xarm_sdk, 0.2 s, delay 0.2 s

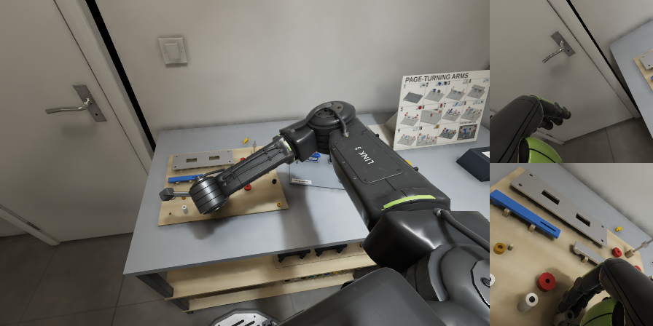R 451 -82 38, 0 0 -100, 92 -40 0, 6, tips 14 35 124, 24 55 126, 7 57 125, -10 41 61, -21 40 55. L 378 274 375, 0 0 -100, -100 0 0, 96, tips 15 12 123, 21 -106 124, 4 -106 125, -13 -107 122, -28 -104 102. Base. Head -23 46. Camera 96 -30 579, 64 -27 -72, -39 -92 0
right.set_servo_cartesian([451.0, -81.9, 38.1, 180.0, 0.0, 66.4])
right.set_gripper_position(54)
right.move_thumb(14.3, 34.9, 124.4)
right.move_index(23.9, 55.3, 125.9)
right.move_middle(6.6, 56.9, 124.9)
right.move_ring(-9.9, 41.3, 61.2)
right.move_little(-21.5, 40.2, 55.5)
left.set_servo_cartesian([378.1, 274.1, 374.7, 179.9, -0.1, -89.9])
left.set_gripper_position(850)
left.move_thumb(15.0, 12.0, 123.1)
left.move_index(21.1, -105.6, 124.2)
left.move_middle(4.0, -106.2, 125.3)
left.move_ring(-12.6, -106.9, 121.5)
left.move_little(-28.2, -104.4, 102.2)
base.move(0.0, 0.0, 0.0)
head.move(-22.9, 45.7)

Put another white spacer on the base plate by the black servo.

right.set_servo_cartesian([451.2, -92.9, 70.2, 180.0, 0.0, 65.4])
right.set_gripper_position(0)
right.move_thumb(15.5, 39.3, 123.3)
right.move_index(23.0, 52.0, 124.8)
right.move_middle(6.5, 55.6, 124.3)
right.move_ring(-9.9, 41.6, 61.1)
right.move_little(-21.5, 40.2, 54.5)
left.set_servo_cartesian([377.9, 274.3, 374.7, 179.9, -0.1, -89.9])
base.move(0.0, 0.1, 0.0)
